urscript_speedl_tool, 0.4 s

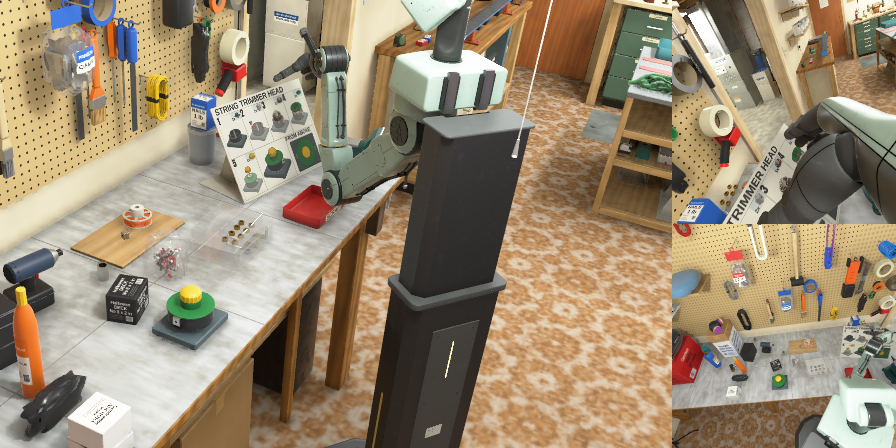R -58 742 2144, -71 58 40, 49 0 87, 115, tips 19 -13 148, 27 125 149, 5 126 150, -16 126 145. Base. Camera 1128, 5 50 86, 100 -10 0

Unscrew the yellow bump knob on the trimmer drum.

speedl(in_tool([0.000, 0.000, 0.000, 0.00, 0.00, 0.00]), a=5)
rq_move(0)
set_thumb([0.000, 0.000, 0.000])
set_index([0.000, 0.000, 0.000])
set_middle([0.000, 0.000, 0.000])
set_ring([0.000, 0.000, 0.000])
set_base([0.177, 0.011, 0.315])
